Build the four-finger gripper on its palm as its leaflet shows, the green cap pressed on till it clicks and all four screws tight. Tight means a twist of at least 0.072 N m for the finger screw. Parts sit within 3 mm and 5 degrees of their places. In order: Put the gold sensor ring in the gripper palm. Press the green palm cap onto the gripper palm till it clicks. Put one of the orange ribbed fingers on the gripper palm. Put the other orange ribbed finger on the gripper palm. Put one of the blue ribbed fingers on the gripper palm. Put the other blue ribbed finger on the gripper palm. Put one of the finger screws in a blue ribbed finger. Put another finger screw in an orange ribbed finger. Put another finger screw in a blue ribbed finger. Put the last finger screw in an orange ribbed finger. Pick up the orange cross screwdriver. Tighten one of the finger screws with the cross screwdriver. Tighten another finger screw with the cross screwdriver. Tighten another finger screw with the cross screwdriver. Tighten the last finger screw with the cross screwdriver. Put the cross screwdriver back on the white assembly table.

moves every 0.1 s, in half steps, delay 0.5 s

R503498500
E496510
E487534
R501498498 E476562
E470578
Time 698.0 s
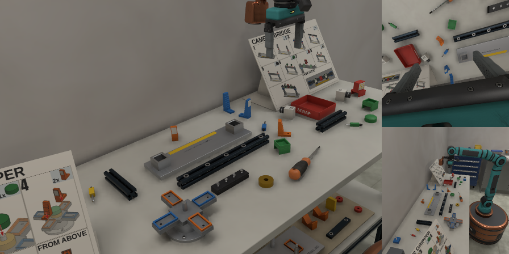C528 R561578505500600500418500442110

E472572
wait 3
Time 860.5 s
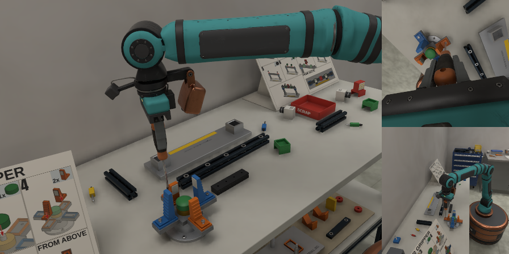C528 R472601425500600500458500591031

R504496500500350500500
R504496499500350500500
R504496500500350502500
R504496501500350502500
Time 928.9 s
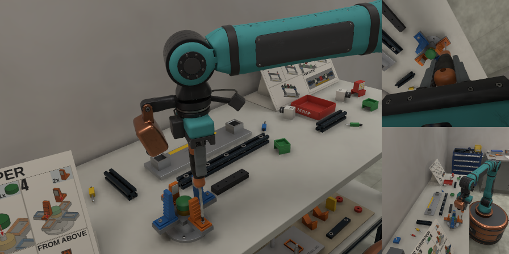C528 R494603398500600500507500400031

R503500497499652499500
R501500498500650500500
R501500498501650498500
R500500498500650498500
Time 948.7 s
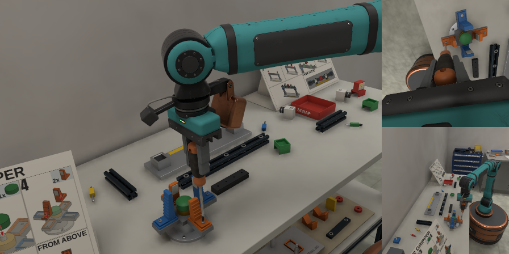C528 R494602398500600500427500569031

R504498501500350502500
R504496501499350502500
R504496500500350500500
R503496500500350500500
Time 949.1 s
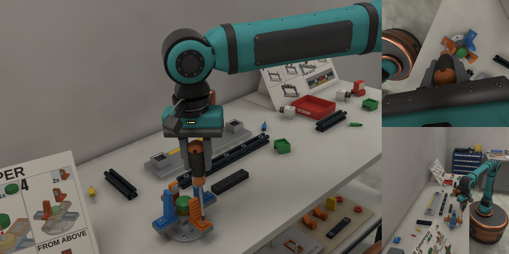C528 R494602398500600500400500496031

R503496500500350500500
R503496501500350500500
R502496502498350500500
R502496500498350502500
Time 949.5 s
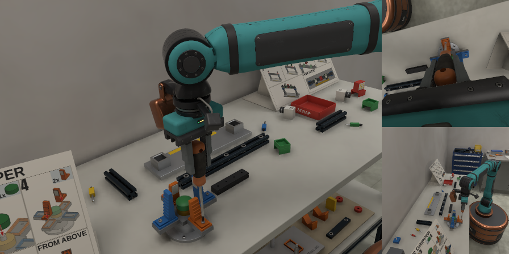C528 R494602398500600500434500425031

R502498500500350502500
R502498501499350502500
R503496499500350500500
R501496499500350500500
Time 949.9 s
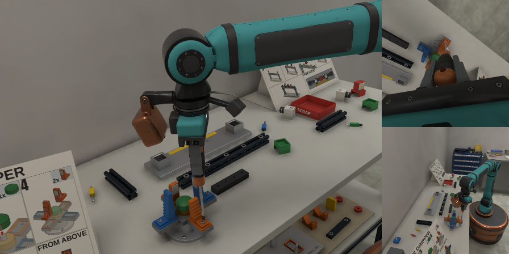C528 R494602398500600500508500400031

R502496499500350500500
R502496499500348500500
R502496500500350500500
R502502500500378500500
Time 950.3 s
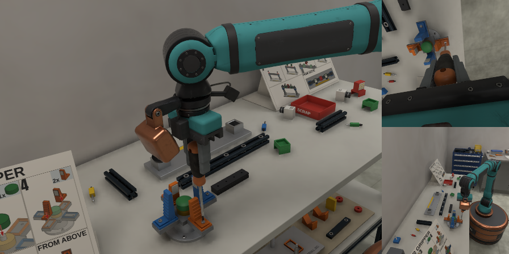C528 R494602398500600500577500437031

R502510498500422500500
R503512499
R503508499500484500500
hold
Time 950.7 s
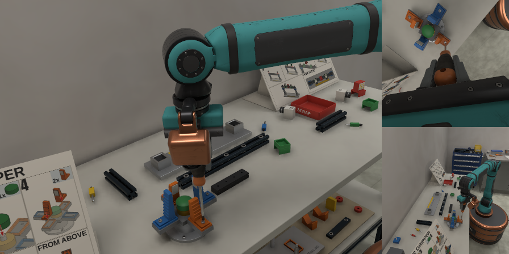C528 R494602398500600499599500512031

hold
R503502499501500498500
hold
hold
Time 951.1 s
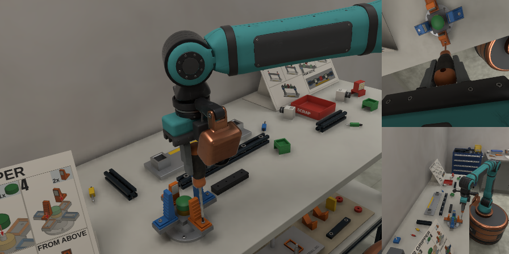C528 R493603398500600499585501553031

R503502499500508500500
R503502499500546500500
R503502499500590500500
R503502499501624498500
R504502500501642498500
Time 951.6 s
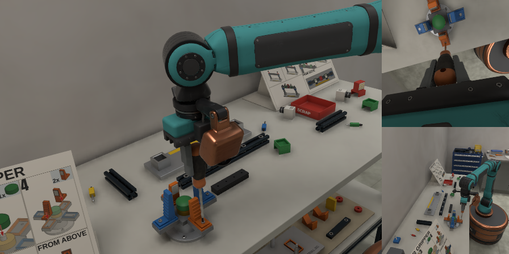C528 R493603398500600500584500555031

R504502501500650498500
R506502500500652500500
R504502499500652500500
R504502500499652498500
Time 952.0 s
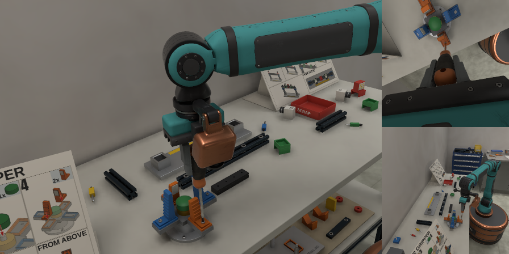C528 R493603398500600500597500522031

R504502500499652498500
R504502499500652497500
R504502498501652498500
R505502498501654498500
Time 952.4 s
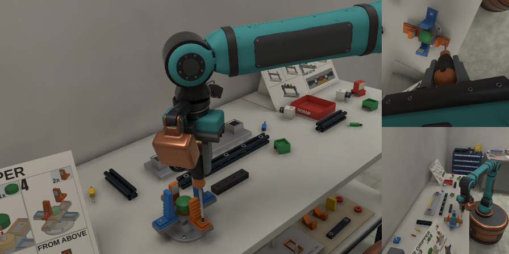C528 R494603398499600500584500446031

R505502497500654498500
R504502498500654498500
R504502497500652498500
R504502498499652498500
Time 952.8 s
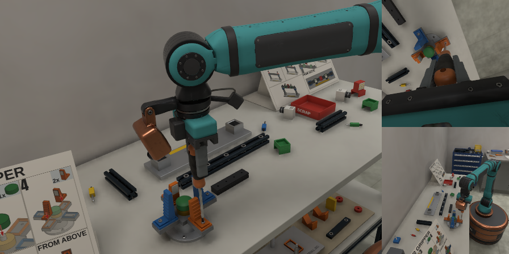C528 R494603398499600500520500402031

R503502498499652498500
R503502497499652499500
R502502497499652497500
R501502498499652497500
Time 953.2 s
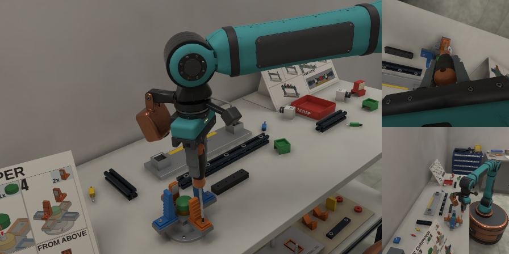C528 R494603398499600500443499418031

R502502498498654498500
R502502498498654498500
R502502500500654498500
R502500499499650498500
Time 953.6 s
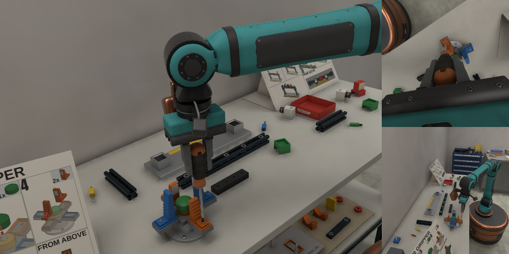C528 R494603398499600500401499485031

R502496499499616498500
R503488500
R503486499500498500500
R504486500500434500500
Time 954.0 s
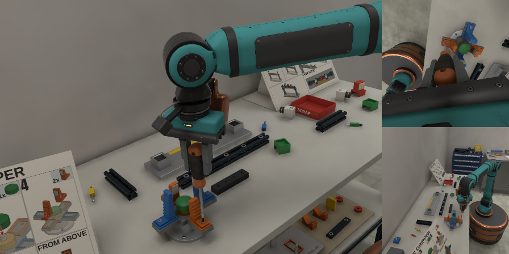C528 R494603398500600500421500561031

R505490498499386502500
R504494498499362502500
R504496498499354502500
R503496500501352502500
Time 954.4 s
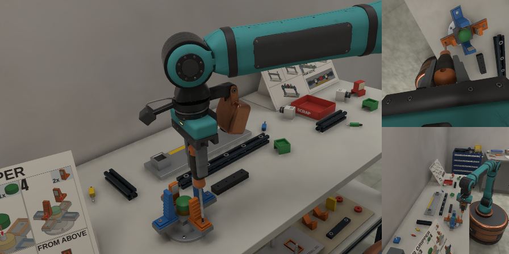C528 R493603398500600500456500590031

R503498501501350502500
R504496501501350502500
R504496500500350502500
R504496501500350500500
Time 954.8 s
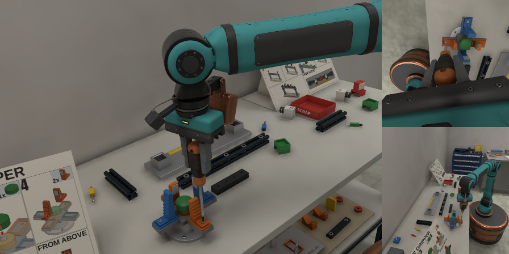C528 R494602398500600499411500545031

R504496499500350500500
R503498499500350500500
R503496500499350501500
R503496500500350503500
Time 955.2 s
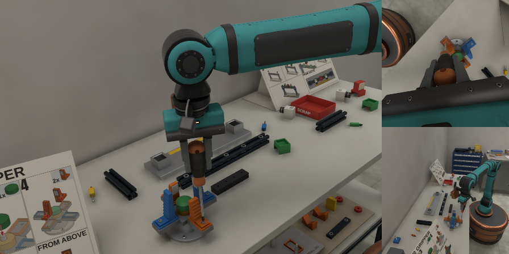C528 R494602398500600500406500467031

R503496501499350503500
R502496502500350502500
R502496500500350500500
R502496500500350500500
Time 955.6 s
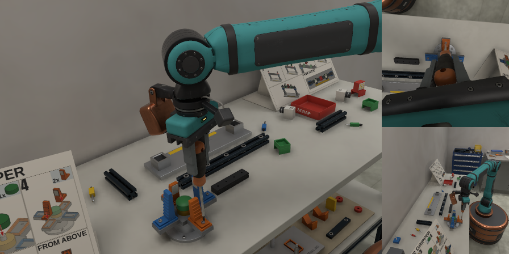C528 R494602398500600500459500409031

R502498501500350500500
R502498501500350500500
R503496500500348500500
R502496499500348500500
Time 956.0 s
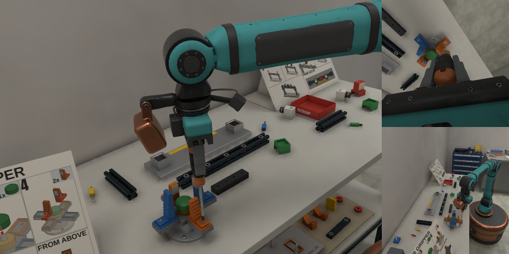C528 R494602398500600500537500407031

R502496499500350500500
R502496500500350500500
R502502498500378500500
R502508498500420500500
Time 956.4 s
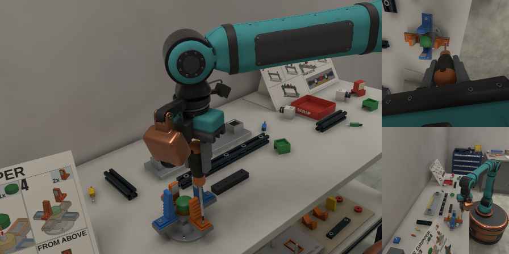C528 R494602398500600500593500463031

R503512499
hold
hold
hold
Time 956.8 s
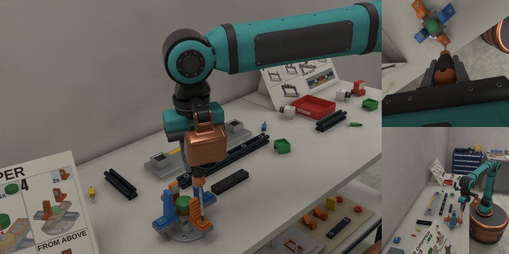C528 R494602398500600500592500539031

hold
R503502499501534498500
R503502499501568498500
R503502499501598498500
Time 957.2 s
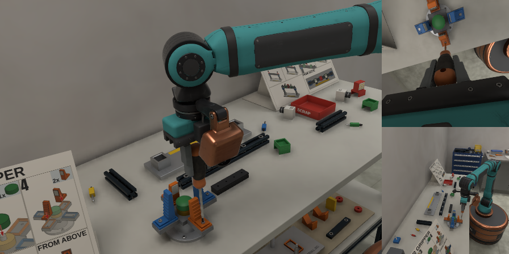C528 R494603398500600499584501554031

R504502500500610500500
R504500501500614500500
R504500501500614500500
R504500500500614498500
R504500499500616498500
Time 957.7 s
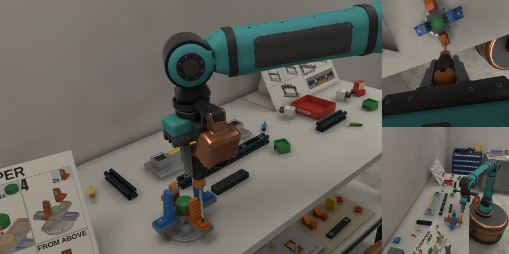C528 R493603398500600500593500538031

R504500501502616499500
R504500500502616499500
R504500499502616499500
R504500499501616499500
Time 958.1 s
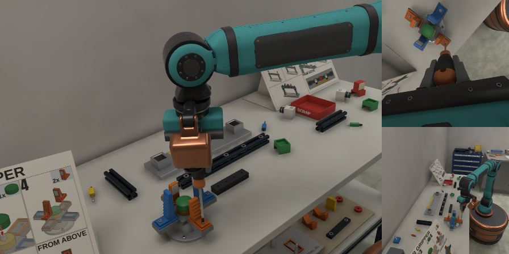C528 R493603398500600499598500479031

R506500499501616498500
R505500499501612498500
R504500500501594498500
R502496498500474500500
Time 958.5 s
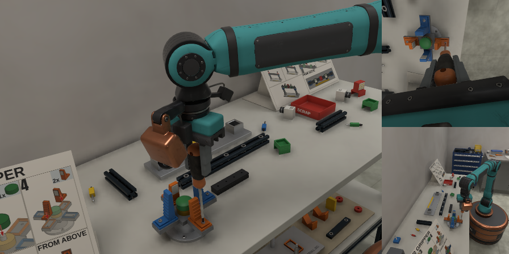C528 R494603398500600500568500427031

hold
hold
hold
hold
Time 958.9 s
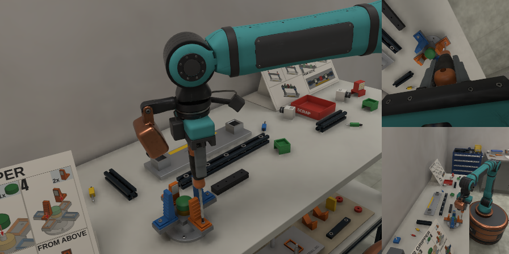C528 R494603398499600500515500401031

hold
hold
R502494501
R502490501500498500500
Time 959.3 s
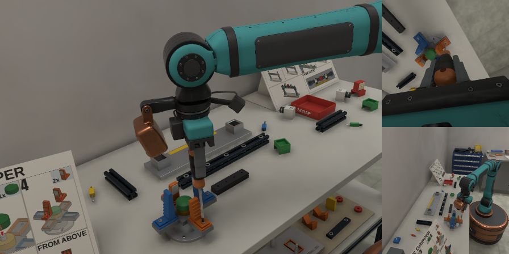C528 R494603398499600500530500404031

R504484499
R504478499
R504472499
R508466503
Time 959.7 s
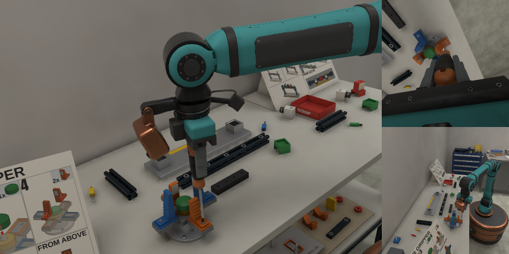C528 R494603398499600500533500405031

R523468519500498500500
R545466541500496500500
R578470572500490500500
R604480595500486500500
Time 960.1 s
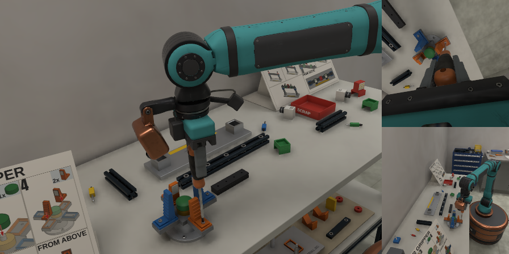C528 R494601398499600500533500406031

R620492612500482500500
R626498617500480500500
R630500619500478500500
R630502619502476501500
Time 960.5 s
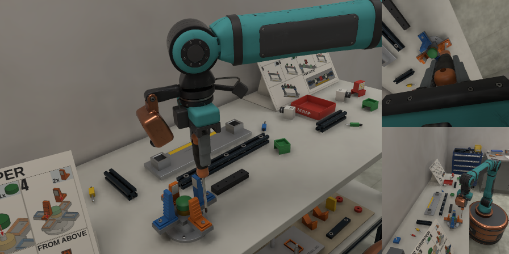C528 R499597403499600500535500406031

R631502619503474499500
R631502620503474499500
R631504621501472498500
R631504621501472498500
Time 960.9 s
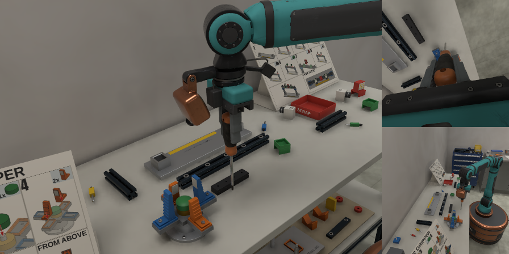C528 R517596421499600499545499410031

R630504621501472498500
R630502620503474500500
R631502621503474500500
R632504622503476500500
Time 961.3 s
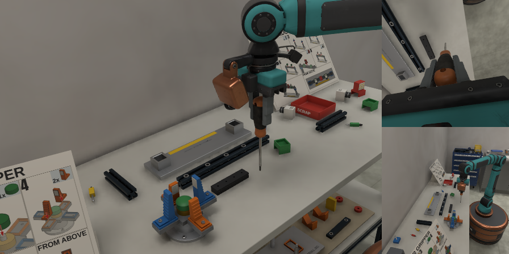C528 R537597439499600499557500418031

R629514620501476499500
R622530613501478499500
R599556590501482499500
R571578565501486499500
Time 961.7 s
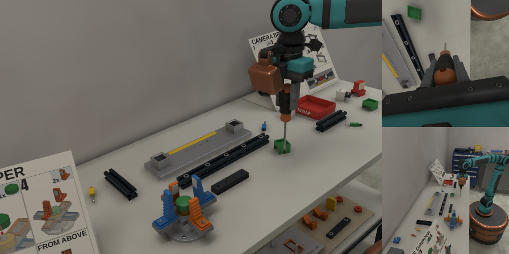C528 R556598458499600499568500427031

R542588538502490499500
R521582519
R509556505502496499500
hold
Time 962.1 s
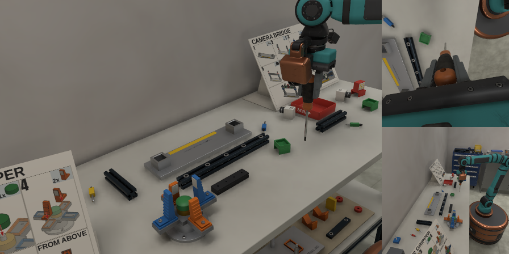C528 R575602475499600499576500435031

R502510499
hold
hold
R502498499
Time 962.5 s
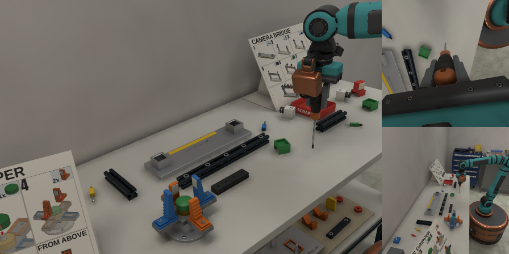C528 R580615480500600499579500439031

R502498499500500500508
R504504495
R505510494501502502500
R505514494
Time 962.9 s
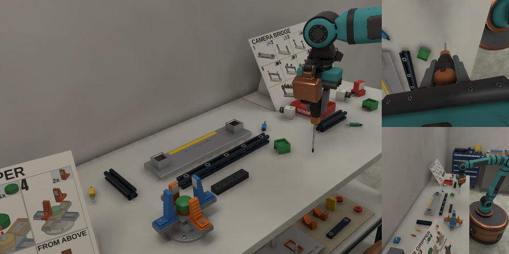C528 R580617480500600500579500439031

R501514492
R490510480
R476510463
R459516444
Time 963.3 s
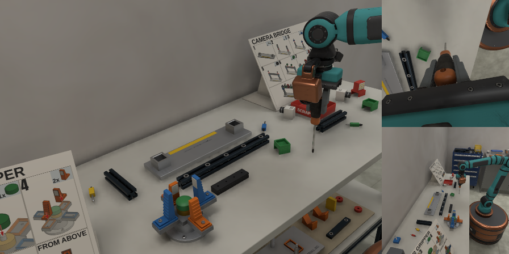C528 R580617480500600500579500439032

R446524428
R440532420
R439542418
R446550428
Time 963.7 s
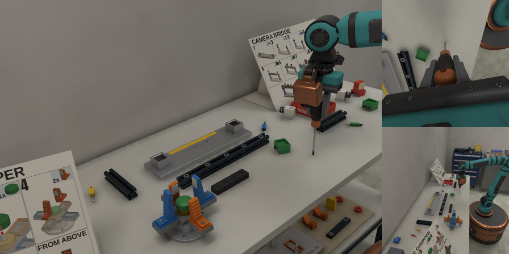C528 R579619478499600500579501438032

R455560436
R464568447498500501500
R470576455
R476584466
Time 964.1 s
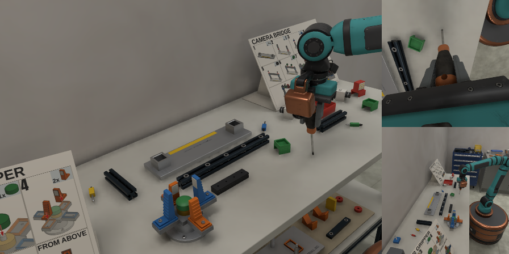C528 R571623467500600501579500438032

R481590472
R488590481
R493586488
R498574494
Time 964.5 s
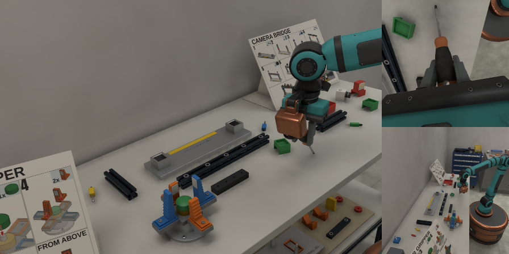C528 R564633458500600501579500438032

R503558498
R504532502
R505510504
hold
